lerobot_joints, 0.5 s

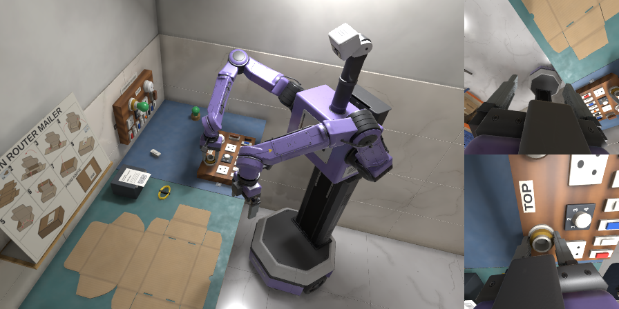R joints 124 59 39 114 -60 -77 -166, 453 -286 65, 0 0 -100, -81 59 0, 47. L joints 148 2 19 80 12 -83 44, 554 140 273, 0 0 -100, 0 -100 0, 94. Torso joints 723. Base. Camera 991 684 1162, -41 -60 -69, -86 50 7
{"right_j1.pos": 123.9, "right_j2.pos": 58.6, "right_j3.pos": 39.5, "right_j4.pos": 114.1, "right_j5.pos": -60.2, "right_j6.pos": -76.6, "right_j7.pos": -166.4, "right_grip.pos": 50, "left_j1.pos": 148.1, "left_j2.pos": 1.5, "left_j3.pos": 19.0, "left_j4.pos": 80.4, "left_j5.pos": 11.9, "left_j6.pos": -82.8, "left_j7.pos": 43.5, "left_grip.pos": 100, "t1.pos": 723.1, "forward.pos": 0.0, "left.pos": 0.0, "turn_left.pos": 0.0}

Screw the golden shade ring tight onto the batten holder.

{"right_j1.pos": 126.3, "right_j2.pos": 56.3, "right_j3.pos": 35.8, "right_j4.pos": 113.8, "right_j5.pos": -59.3, "right_j6.pos": -73.4, "right_j7.pos": -137.6, "right_grip.pos": 43, "left_j1.pos": 147.9, "left_j2.pos": 1.5, "left_j3.pos": 19.0, "left_j4.pos": 80.2, "left_j5.pos": 11.9, "left_j6.pos": -82.9, "left_j7.pos": 43.5, "left_grip.pos": 100, "t1.pos": 723.1, "forward.pos": 0.1, "left.pos": 0.0, "turn_left.pos": 0.0}
